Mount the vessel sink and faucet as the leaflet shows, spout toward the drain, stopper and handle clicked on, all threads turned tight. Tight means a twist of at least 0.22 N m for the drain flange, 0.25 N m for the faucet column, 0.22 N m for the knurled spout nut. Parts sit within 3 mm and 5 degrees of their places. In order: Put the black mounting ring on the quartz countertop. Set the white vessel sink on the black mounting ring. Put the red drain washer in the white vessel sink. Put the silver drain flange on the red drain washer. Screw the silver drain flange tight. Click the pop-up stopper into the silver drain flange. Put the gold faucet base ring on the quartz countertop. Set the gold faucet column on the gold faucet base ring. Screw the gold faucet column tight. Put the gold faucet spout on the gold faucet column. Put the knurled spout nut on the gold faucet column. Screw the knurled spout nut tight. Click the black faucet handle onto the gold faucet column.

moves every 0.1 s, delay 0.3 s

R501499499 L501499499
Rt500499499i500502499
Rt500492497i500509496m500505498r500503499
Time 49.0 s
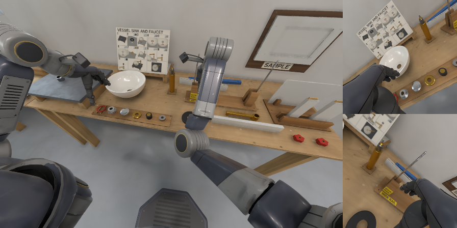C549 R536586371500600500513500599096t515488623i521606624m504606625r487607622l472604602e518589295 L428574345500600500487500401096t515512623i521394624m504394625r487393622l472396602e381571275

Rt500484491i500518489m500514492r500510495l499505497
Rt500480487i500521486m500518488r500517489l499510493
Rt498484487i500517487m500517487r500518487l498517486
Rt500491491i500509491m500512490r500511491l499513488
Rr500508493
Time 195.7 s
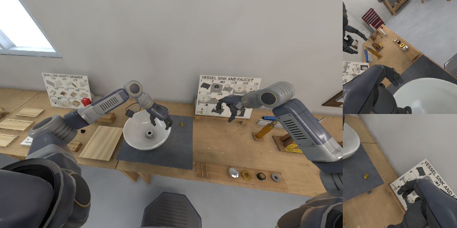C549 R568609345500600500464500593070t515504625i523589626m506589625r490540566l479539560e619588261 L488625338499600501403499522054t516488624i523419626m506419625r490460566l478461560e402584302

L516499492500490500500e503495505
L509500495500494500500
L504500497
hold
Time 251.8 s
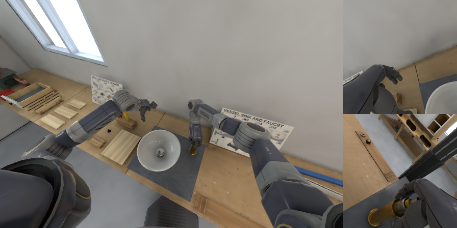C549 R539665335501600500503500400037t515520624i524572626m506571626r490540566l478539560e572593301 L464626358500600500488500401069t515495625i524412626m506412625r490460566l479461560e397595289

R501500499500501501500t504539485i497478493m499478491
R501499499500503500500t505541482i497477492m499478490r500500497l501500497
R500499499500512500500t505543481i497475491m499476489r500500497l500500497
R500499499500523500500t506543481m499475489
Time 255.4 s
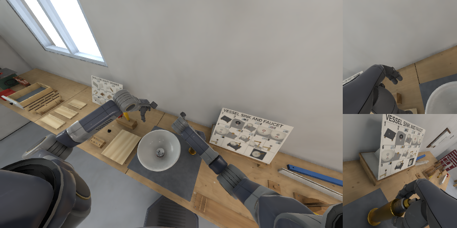C549 R540665335500600501600500505030t512523624i522570626m506567625r490543556l478542551e560625273 L464627359500600500488500401069t515495625i524412626m506412625r490460566l479461560e398595290

R500500501500497499500t500498500i499503500m500503500
R500500499499489499500t501497500i499504500m500503500
R499500498499479500500t503491500i500510500m501509500r500498503l500499503
R500500498500466500500t503489500i501510500m501514499r500499503
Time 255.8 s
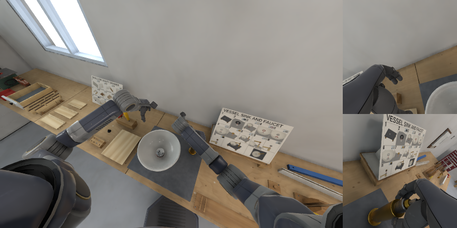C549 R540665336500600501600500506033t511521624i523571626m506569626r490543556l478542551e560625273 L464627359500600500488500401069t515495625i524412626m506412625r490460566l479461560e398595290

R501500497500455500500t503494500i501506500m500509500r500498507l501498506
R501499497500450500500m500503500l501499503
R501500498500449500500t501502500r500500504
R500500498500451500500r500500502l500500502e498510452
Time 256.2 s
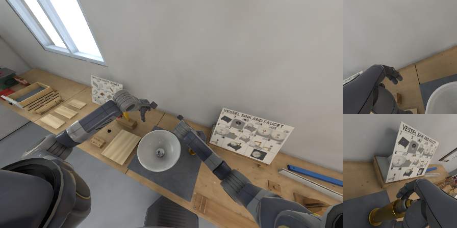C549 R540665336500600500596500529047t513515624i522578626m506576626r490542558l478541552e565628266 L464627359500600500488500401069t515495625i524412626m506412625r490460566l479461560e398595289

R499500499500453500500m500499500r500500502
R500500500501455500500
R501499500501455500500l500500502
R501499499501454500500r500499501e516497502
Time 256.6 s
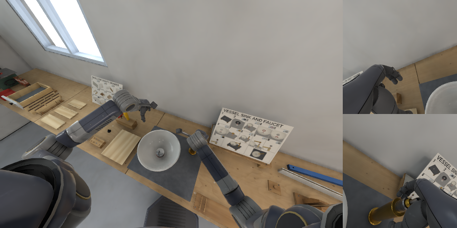C549 R540665335500600499550501586055t515512624i523582626m506582626r490541564l479540556e567633245 L464627359500600500488500401069t515495625i524412626m506412625r490460566l479461560e397595289

R502500499500452500500l501500501
R503501498500450500500
R502500498500448500500
R502500498499448500500
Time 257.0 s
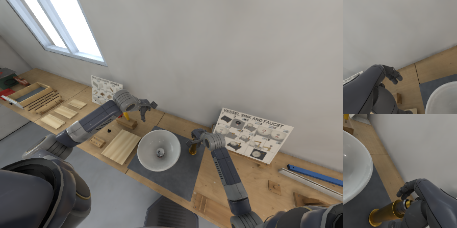C549 R539665336500600500475500597054t515512624i523582626m506581626r490541566l478540559e567634238 L464627359500600500488500401069t515495625i524412626m506412625r490460566l479461560e398595290

R501500499499448500500
R500499499500448500500
R500498499500449500500
R500498499499449500500
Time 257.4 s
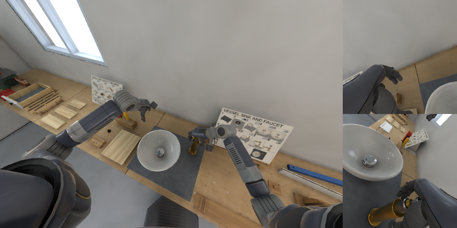C549 R540665335501600500415501552054t515512624i523582626m506581626r490540566l479540559e587626252 L464627359500600500488500401069t515495625i524412626m506412625r490460566l479461560e397595289

R500499499499449501500e490467554
R500499499500449501500
R500499499501449500500e476469545
R500499499500449500500
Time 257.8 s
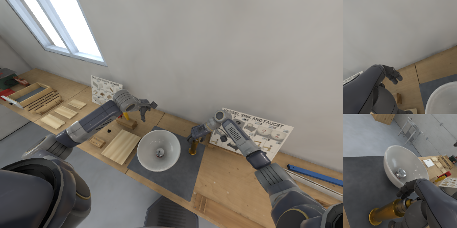C549 R540665335501600500403501477054t515512624i523582626m506581626r490540566l479540559e592613274 L464627359500600500488500401069t515495625i524412626m506412625r490460566l479461560e397595289

R501499499500449500500
R500499499500452500500
R500499499500462500500
R501499498500474500500
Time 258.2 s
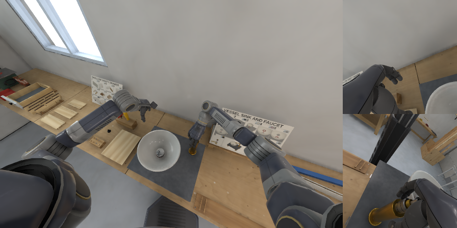C549 R540665335501600500439501421054t515512624i523582626m506581626r490540566l479540559e582600293 L464627358500600500488500401069t515495625i524412626m506412625r490460566l479461560e397595289

R502500498500487500500
hold
hold
hold
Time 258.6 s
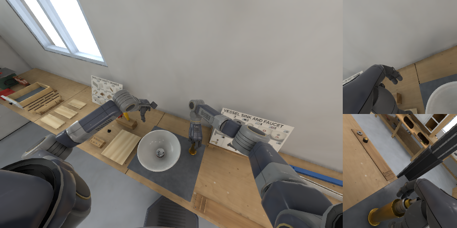C549 R540665335500600500503500400054t515512624i523582626m506581626r490540566l479540559e573595300 L464627358500600500488500401069t515495625i524412626m506412625r490460566l479461560e398595289

R500499499
Rt500502500i501499500m500498500
R500499498t500505500i501496500m500495500
R501500498500501500500i500495500m500495500
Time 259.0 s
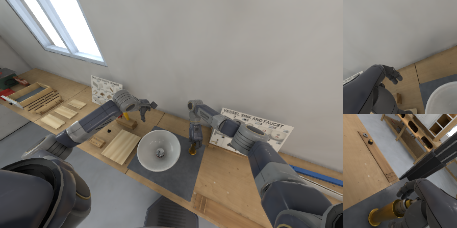C549 R540665335500600500506500400054t515512624i523582626m506581626r490540566l479540559e572595300 L464627359500600500488500401069t515495625i524412626m506412625r490460566l479461560e397595289

R501500498t500504500i500495500m500494500
R501499498500502500500t500504500i500494500m500494500
Rt500504500i500494500m500494500
R501499499501501500500t500504500i500493500m500494500
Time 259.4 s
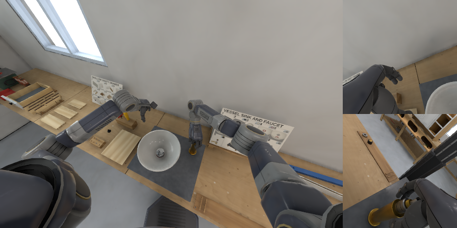C549 R540665335500600500505500400046t515516624i524578626m506577626r490540566l479540559e572595300 L464627359500600500488500401069t515495625i524412626m506412625r490460566l479461560e398595289

R500500499501502500500t500504500i500493500m500499500
R500500499500502500500t500504500i500493499
Rt501512498i499493498m500492497r500500499
R501499499500501500500t502530490i498485495m499483493r500500497l500500498e500496502
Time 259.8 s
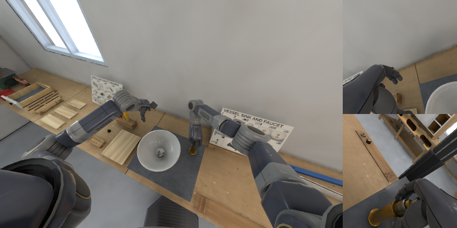C549 R540665335500600500503500400036t515520624i524571626m506571626r490540566l479540559e572595300 L464627359500600500488500401069t515495625i524412626m506412625r490460566l479461560e398595289

R501499499500502500500t503535487i497482494m499481492
R500499499500502500500t503535487i497481494m499481493r500500497l501500497
R500499498500509500500t504534488r500500497
R500499498501519500500t505537485i497478493m500479492l501501498
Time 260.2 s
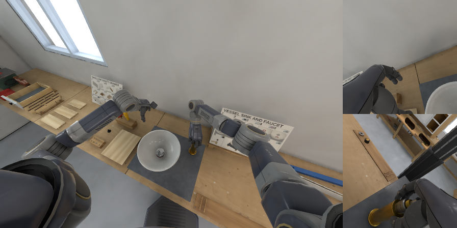C549 R540665335501600500501500400032t515523624i524569625m506570625r490540564l479540558e573595300 L464627359500600500488500401069t515495625i524412626m506412625r490460566l479461560e398595289

R500499498501532500500t505540483i497477492m500478491r500500497l500500498
R500499499500543501500t504534487i497481494m499481493l500500498
R501500499500549501500i497481494r500501497l500500498e530517474
R501500499501550500500r500501497l500501498
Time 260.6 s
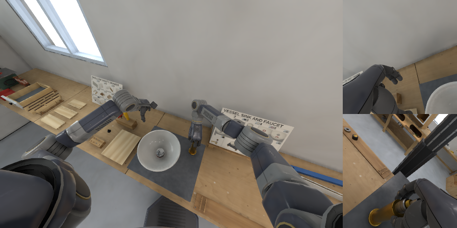C549 R540665335501600500479501402031t515523624i524568625m507570625r490540561l479540555e575596299 L464627359500600500488500401069t515495625i524412626m506412625r490460566l479461560e398595289

R500500499501550500500t505537485i497479493m500479492l500501498
R500500499500551500500t505542482i497476492m500477490r500501498l500501498e522527456
R501500499500551500500t506544480i496475491m500476490
R501500499500551500500t504537485i497479493m499480492r500501499l500501499
